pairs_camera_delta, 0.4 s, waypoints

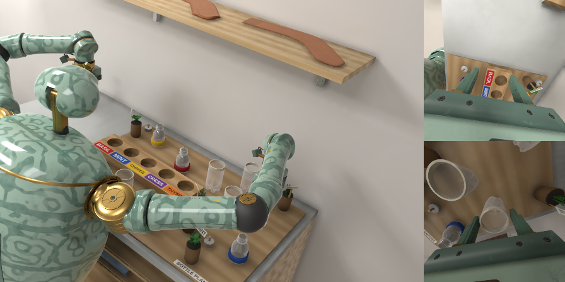R 163 191 1306, -15 84 53, 72 -28 64, 65. L -456 -149 1499, -15 84 53, 59 -36 73, 67. Base. Camera 929, 15 -84 -52

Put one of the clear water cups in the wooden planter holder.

R: position x=-1 y=+5 z=+2 rotation rx=-0.3 ry=+0.2 rz=-0.3 grip=-3 | L: position x=+0 y=+0 z=+0 | base forward=+0 left=+0 turn_left=+0.0
